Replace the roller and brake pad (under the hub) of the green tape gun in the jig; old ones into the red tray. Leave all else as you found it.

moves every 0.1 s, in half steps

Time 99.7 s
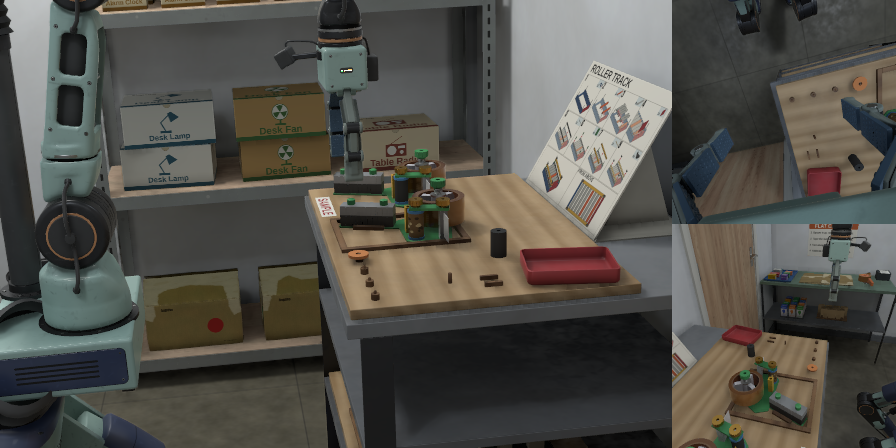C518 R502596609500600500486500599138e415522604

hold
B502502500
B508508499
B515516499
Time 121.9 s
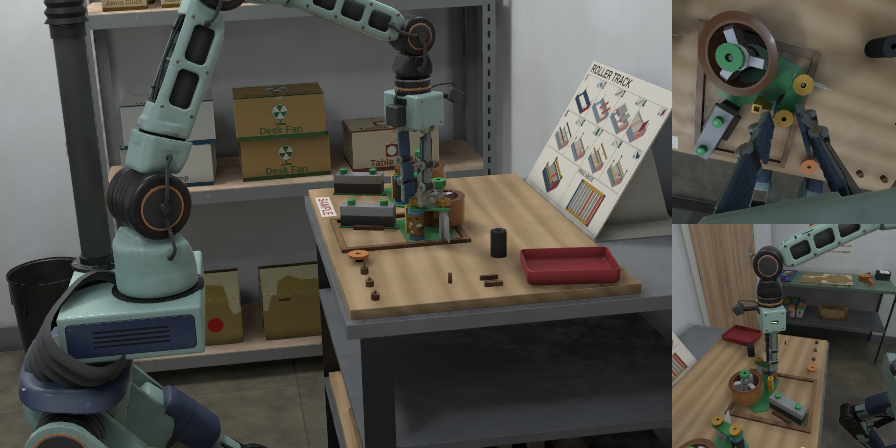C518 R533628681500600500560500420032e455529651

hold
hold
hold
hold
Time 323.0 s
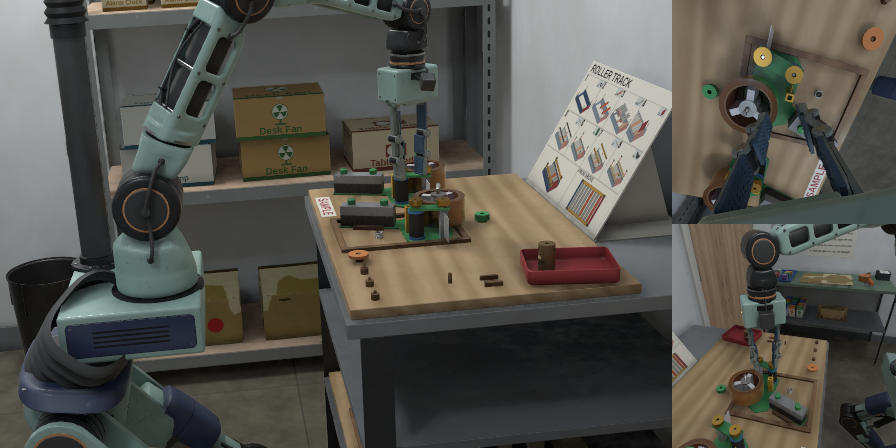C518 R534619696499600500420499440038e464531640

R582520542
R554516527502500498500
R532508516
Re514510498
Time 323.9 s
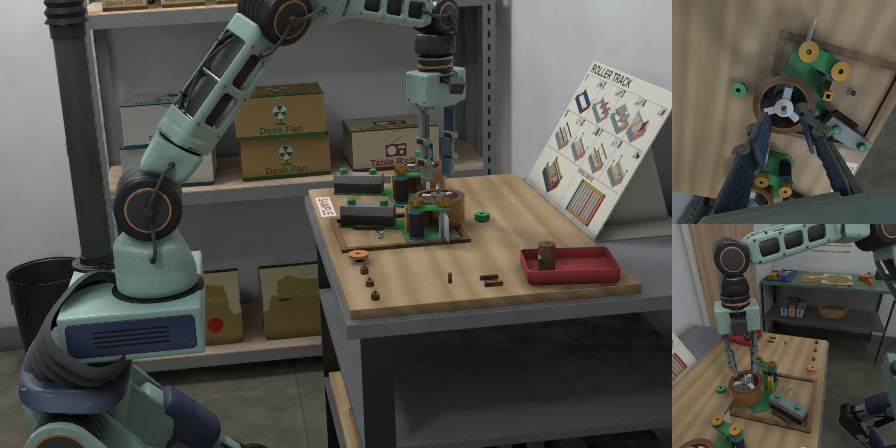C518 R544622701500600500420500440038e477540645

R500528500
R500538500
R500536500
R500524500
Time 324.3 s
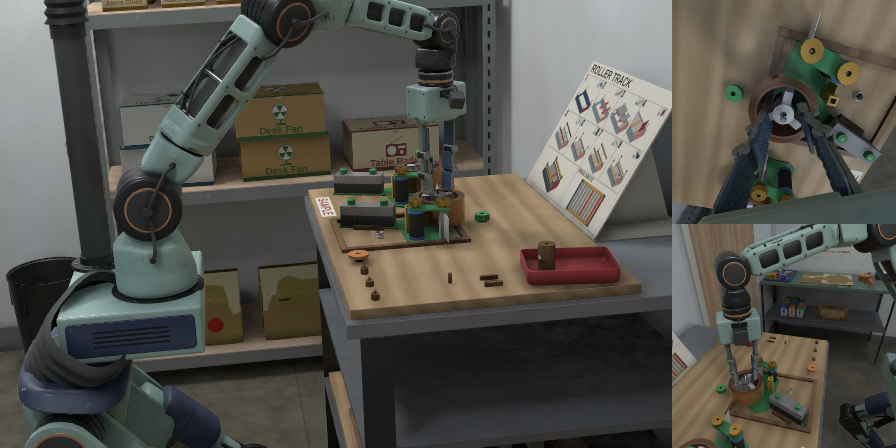C518 R544629701500600500420500440038e479541645

R500512500
hold
hold
R500502500500500500484
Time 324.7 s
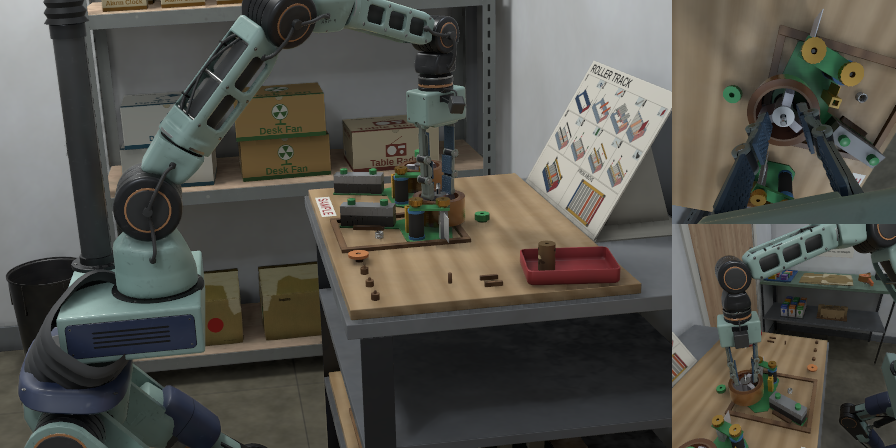C518 R544631701500600500420500440038e479541645

hold
hold
hold
hold
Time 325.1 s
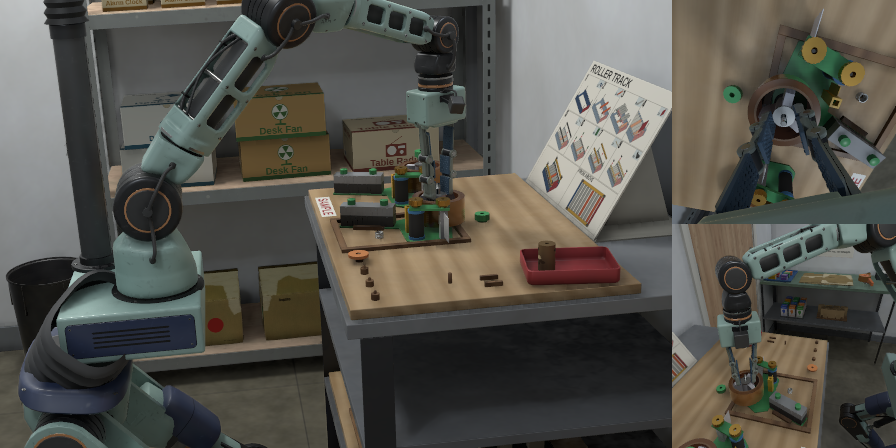C518 R544631701500600501420501440028e479541645

R500502500498500500492
hold
hold
R500490500
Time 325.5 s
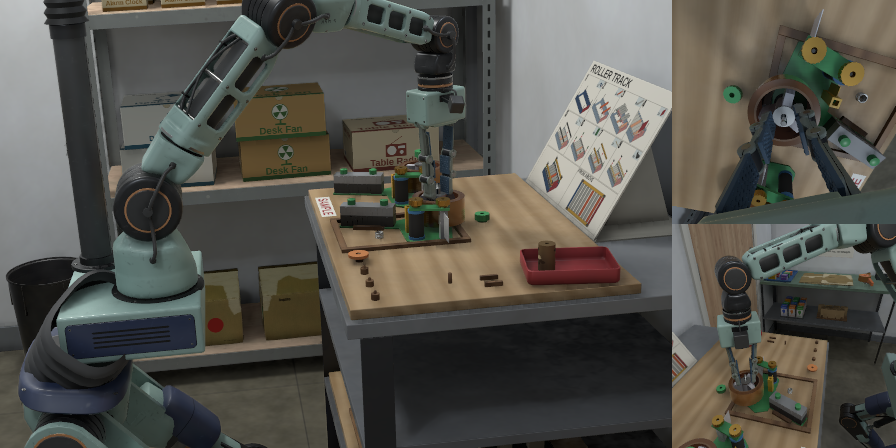C518 R544631701500600500420500440028e479541645

R500476500
R500458500
R496450502
R478456519
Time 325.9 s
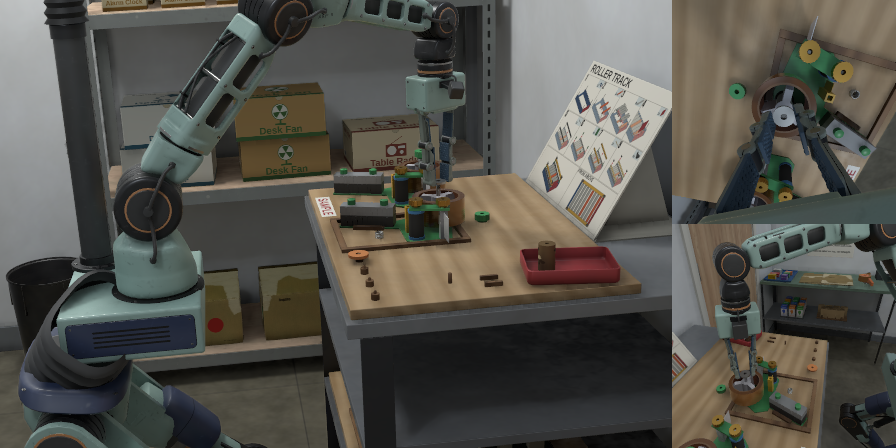C518 R544623701500600500420500440028e477540645

R455468540
R435480557
R426490564
R424502566500500502500
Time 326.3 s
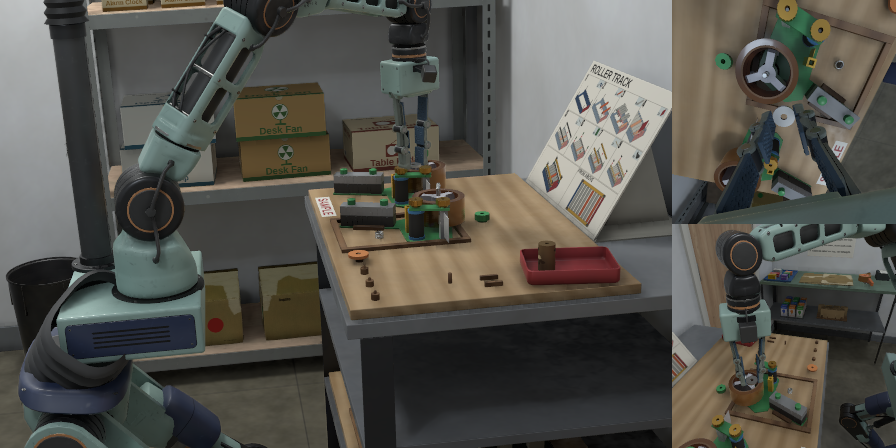C518 R531618712501600499420500440028e471537649

R427512564
R435534557
R446558547
R466580531
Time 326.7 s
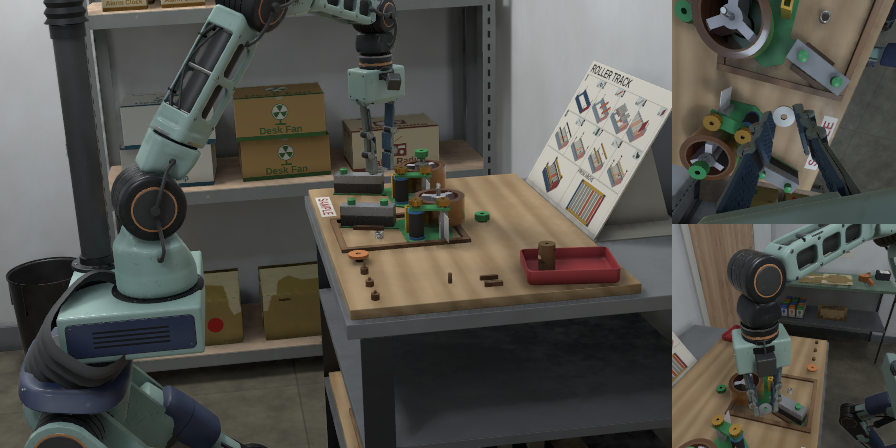C518 R517625725500600499420500440028e469536654

R484590516
R495582507
R498564500
R500542498
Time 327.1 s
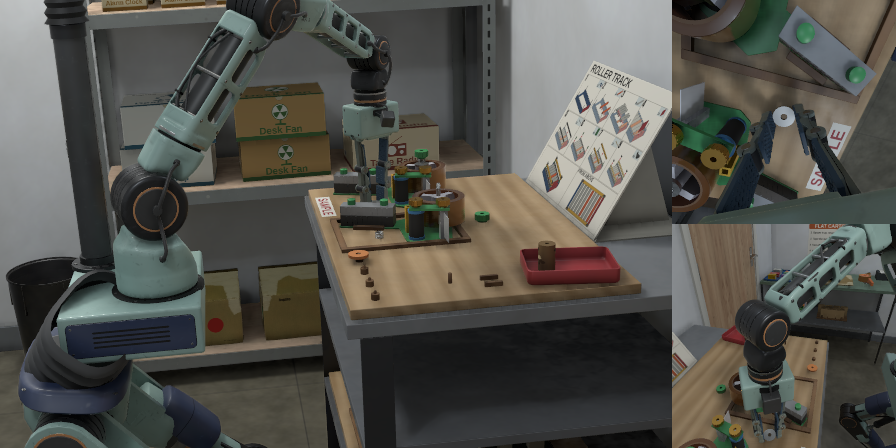C518 R515642727500600499420499440028e472540657

R502524500
R502508500
R500504500
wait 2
R500504500500500500510
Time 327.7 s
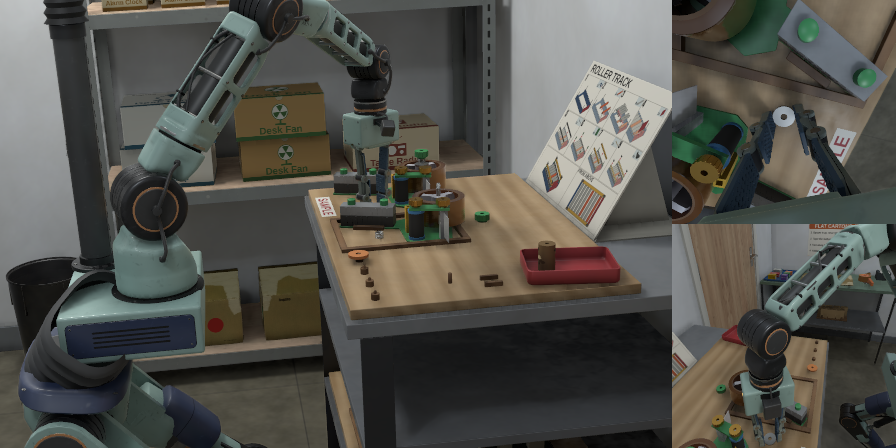C518 R515645727500600500420500440028e473541658

R500504500500500500509
hold
hold
R500498498
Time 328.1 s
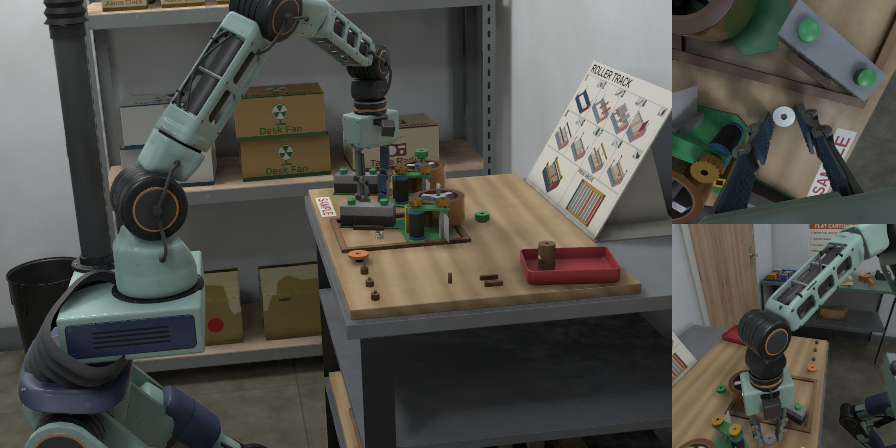C518 R515645727500600500420500440036e473541658

R500490498
R500468500
R500440500
R500420500
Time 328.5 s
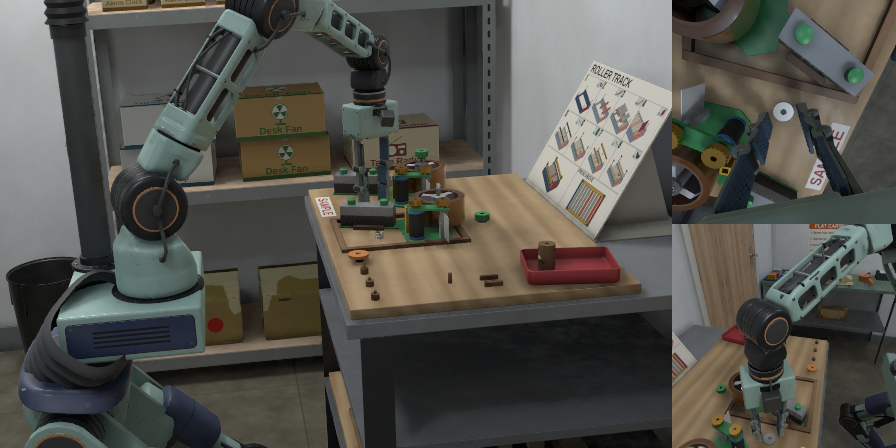C518 R515641727500600500420500440037e471539656

R502406498
R513406490500500500506
R530414480
R552440465500500500514
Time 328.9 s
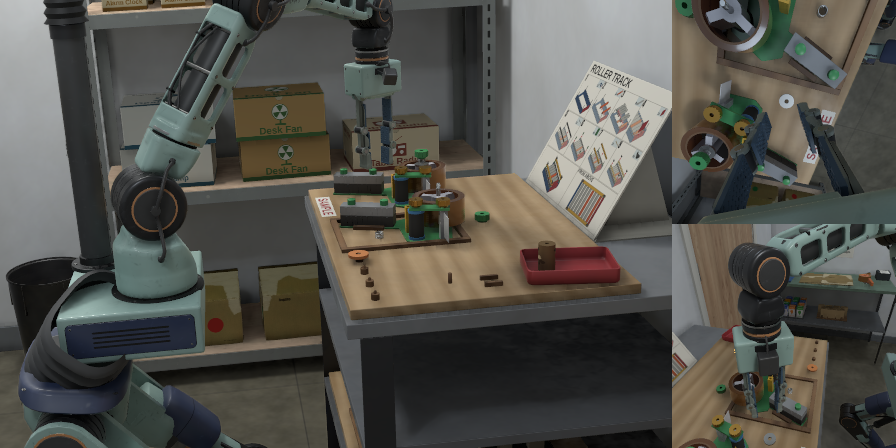C518 R518619725500600500420500440044e467535653

R568476451
R579506443500500500511
R581520443
R580526445498500500510
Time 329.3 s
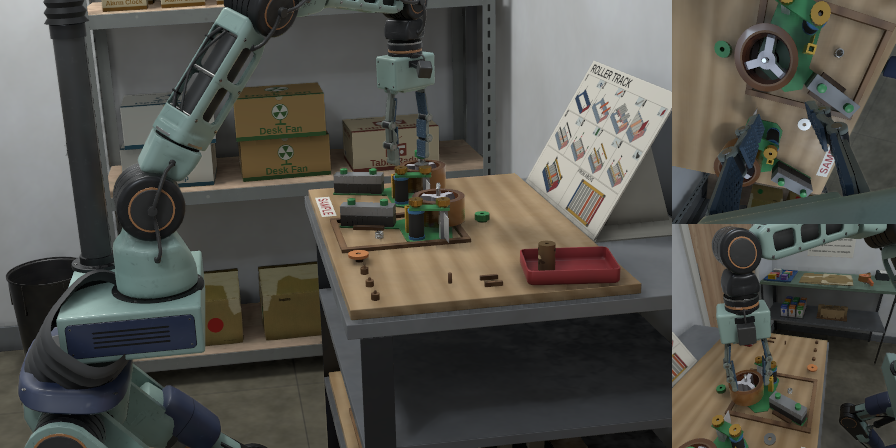C518 R534617713500600501420500440060e473538650

R572526450
R559522458500500500504
R541514471
R520506485
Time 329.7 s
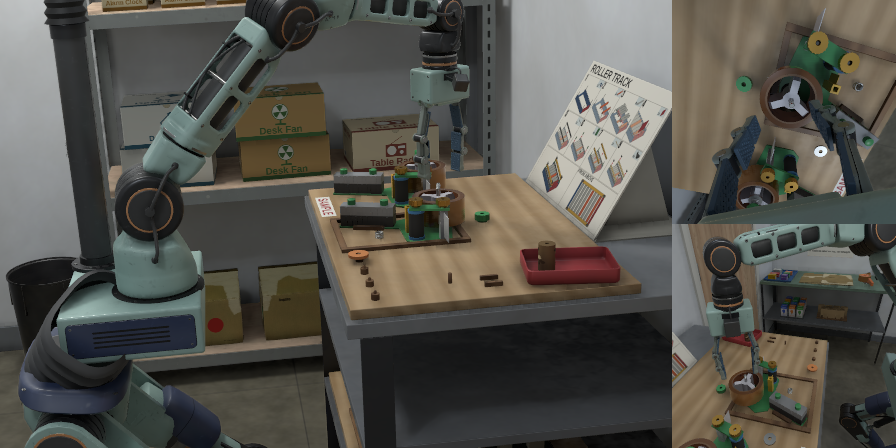C518 R547622704499600500420499440070e480543648

R507502495
R502500498500500498500
hold
R500500500
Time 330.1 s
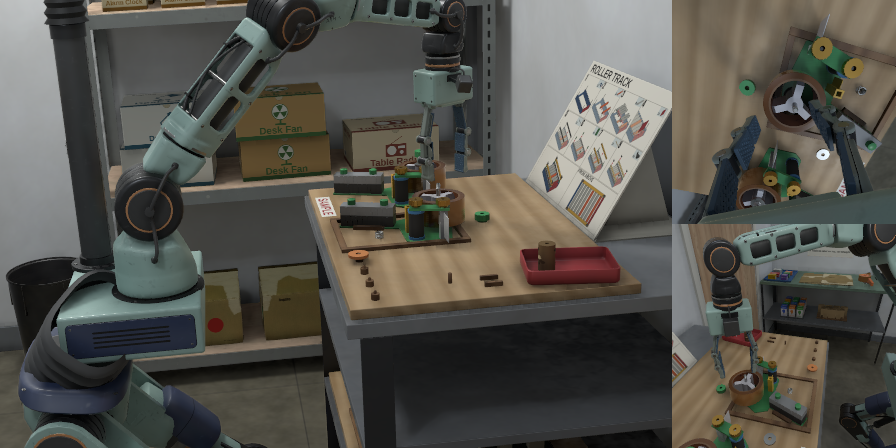C518 R548622704500600500420500440070e480543648

R500506502
R500516502
R500530502
R502546502
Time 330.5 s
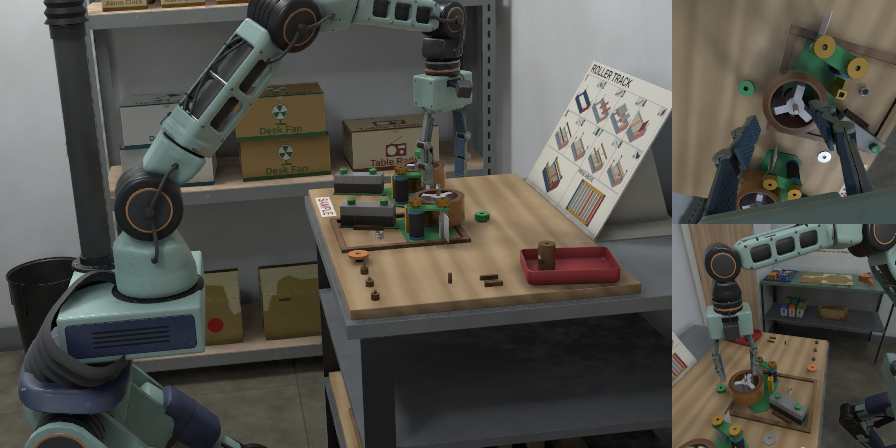C518 R548625704500600500420500440070e481544648

R500552500
R500550500
R500540500
R500526500
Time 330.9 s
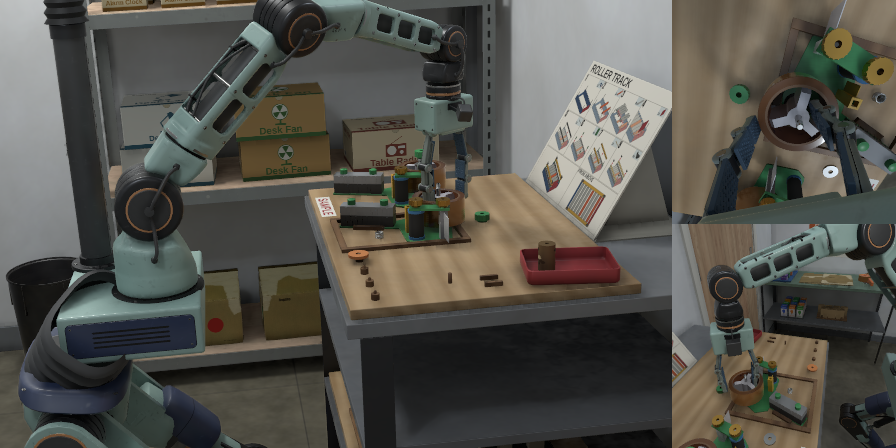C518 R548636704500600500420500440071e483546648

R500512500500500500481
R498504500
R498502500
hold
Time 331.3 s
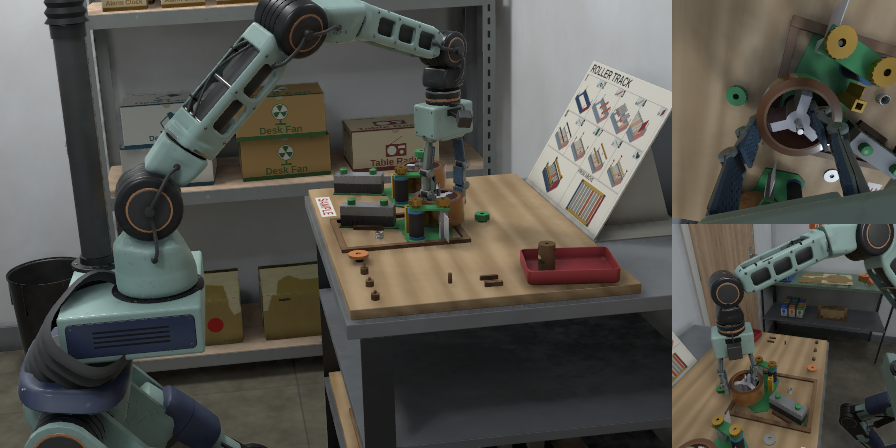C518 R548638704500600500420500440061e483546648

hold
hold
hold
hold
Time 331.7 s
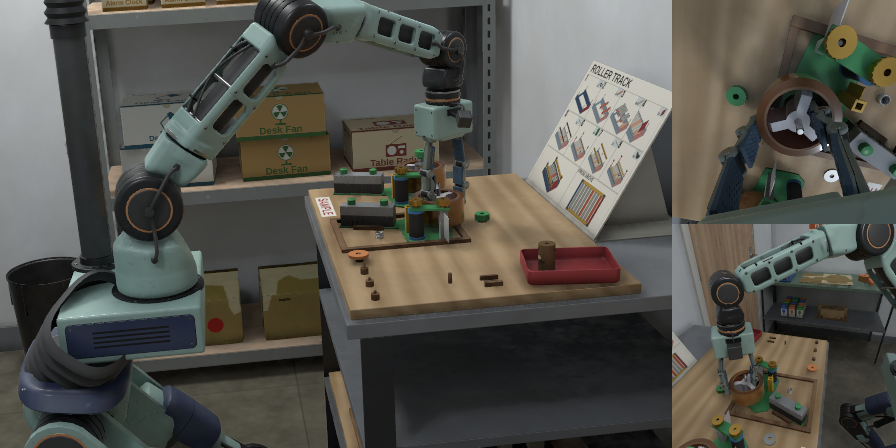C518 R548638704500600500420500440060e483546648

hold
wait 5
R500486500
R500472498
R500456500
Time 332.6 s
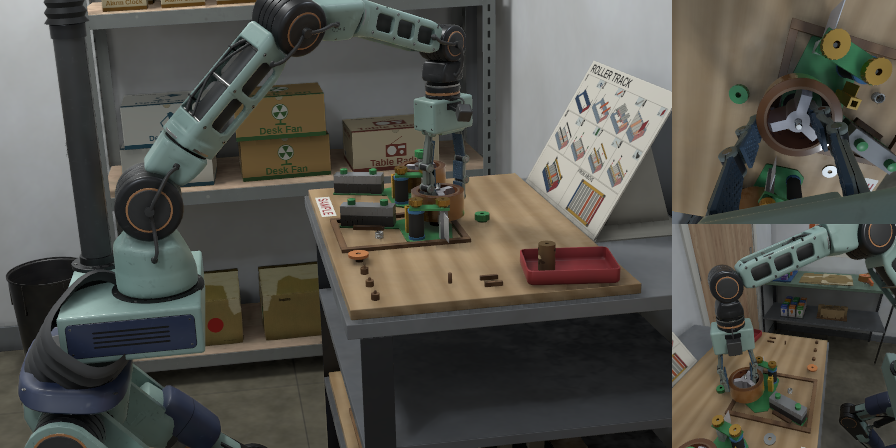C518 R548634704500600500420500440060e482545648

R500448500
R500442500
R500442500
R500446500
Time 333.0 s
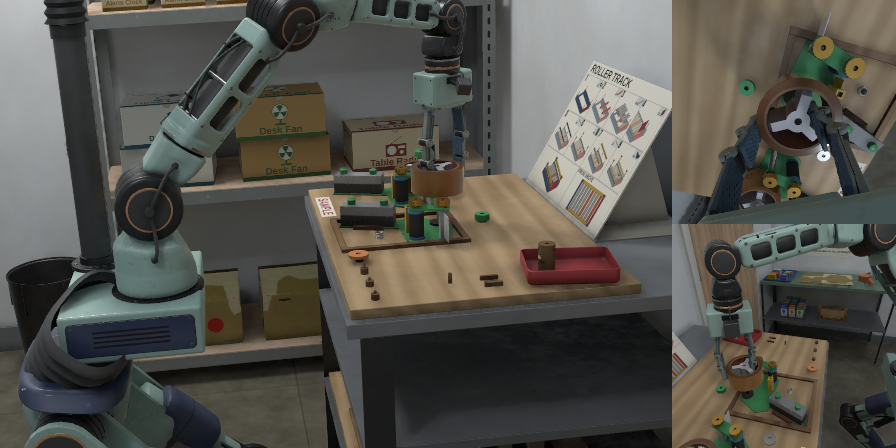C518 R548622704500600500420500440060e480543648

R503448496
R527458476
R552476453
R572498434
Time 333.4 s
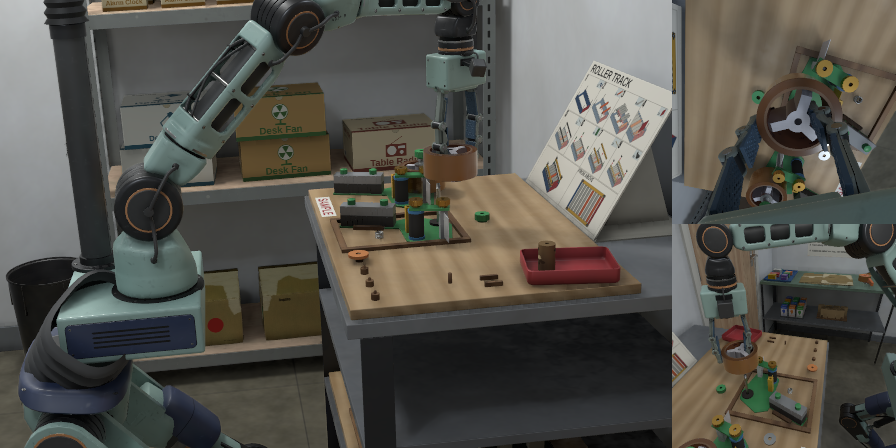C518 R555614697500600500420500440060e482544647

R581510427
R583522427
R580534429
R565558441
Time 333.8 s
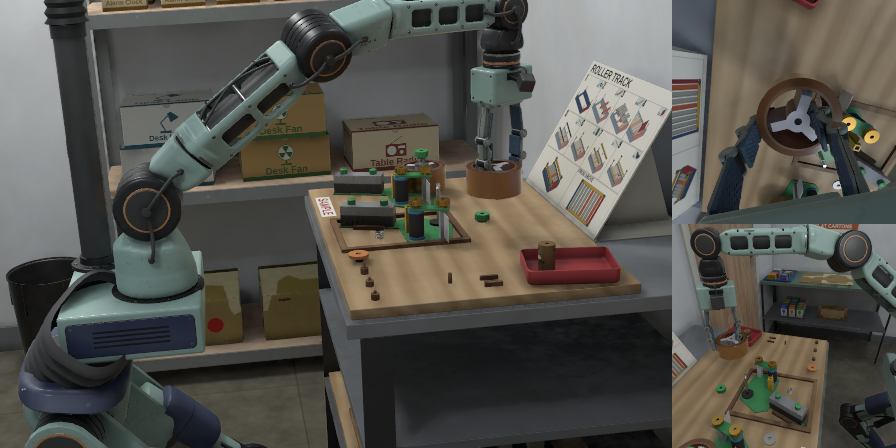C518 R573620682499600500420500440060e493555644

R549580457
R529588474
R513578488
R504552499
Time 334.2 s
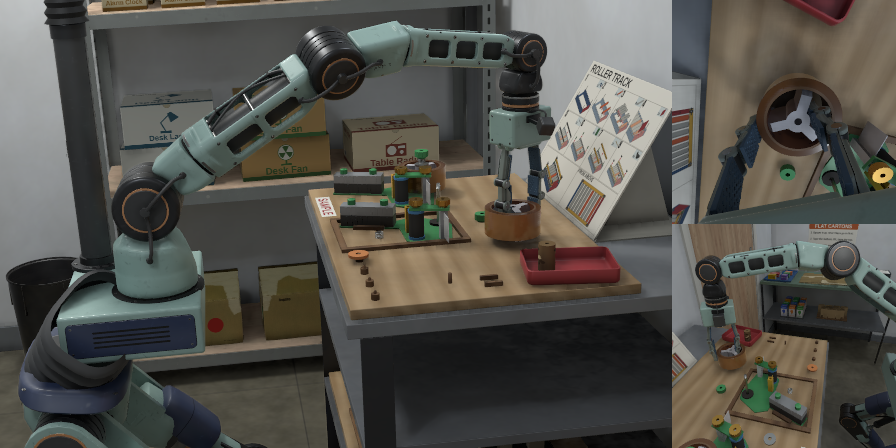C518 R578638677500600500420500440060e498561641

R500528502
R498510500
hold
hold
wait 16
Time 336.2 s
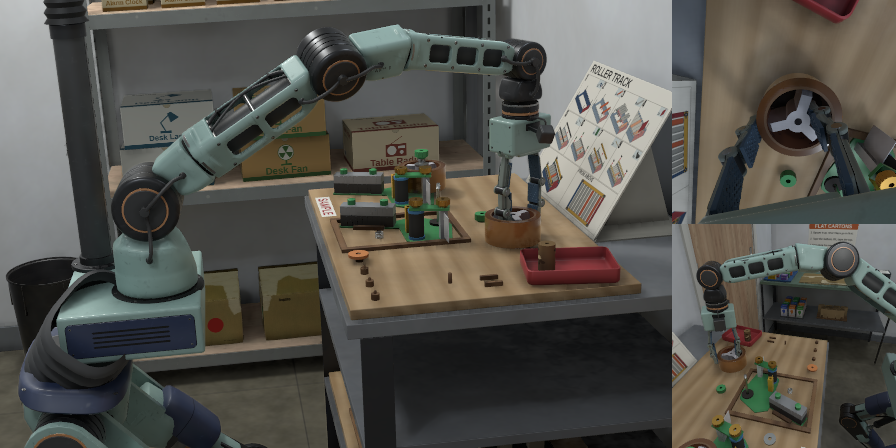C518 R578640677500600500420500440060e498562641

hold
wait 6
R500502500500500500510
R500502500500500500509
hold
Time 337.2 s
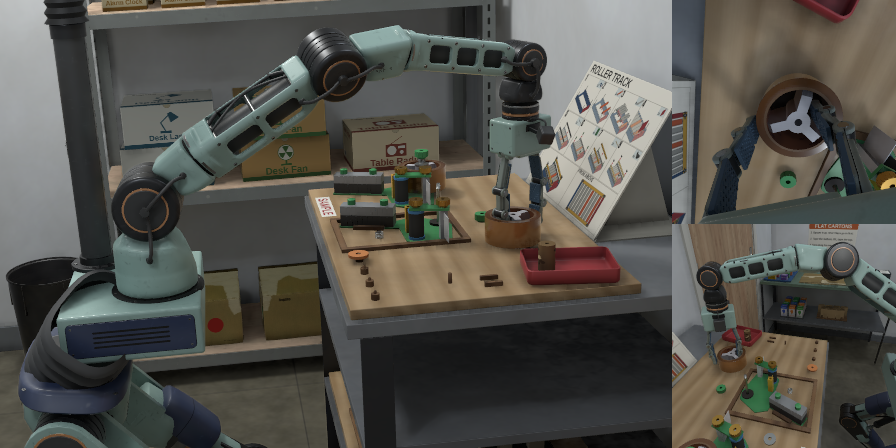C518 R578640677500600500420500440069e498562641

hold
R500494500
R500484500
R500470502
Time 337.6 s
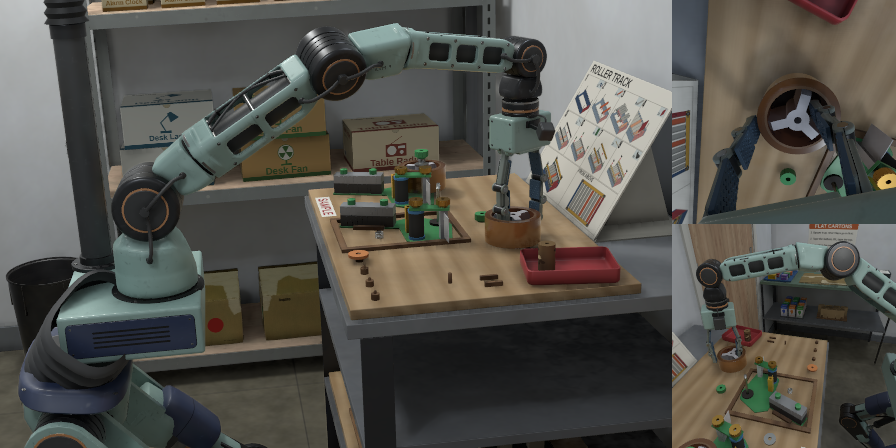C518 R578638677500600500420500440069e498562641

R500458502
R491446505500494500497
R476434515500484500500
R454438532500468500492
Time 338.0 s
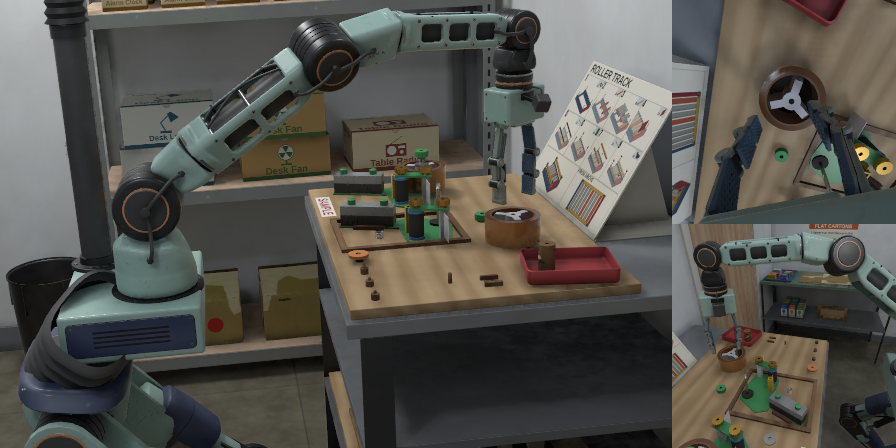C518 R575625679500600500425501434065e496558642

R432456551500450500500
R417472563498438500492e457448491
R413484563498436500500e459454493
R413492562500438502493
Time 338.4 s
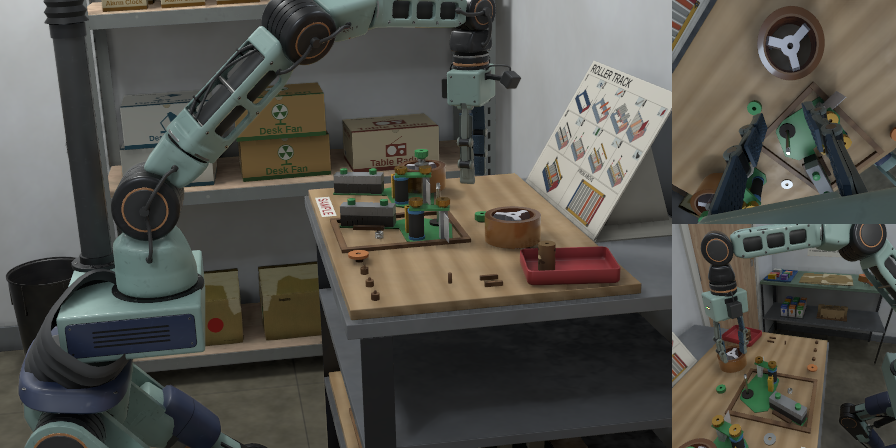C518 R557620692501600500463500407051e486547641

R417498559500442502500
R437506546500454502500
R459514529500470502500
R480514515502484502500
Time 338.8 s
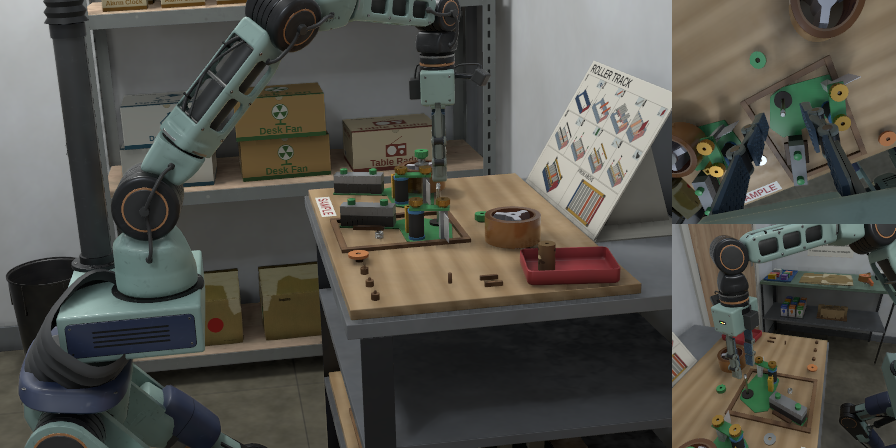C518 R545622701500600499492500400047e481542642

hold
R500502500500500500500
hold
hold
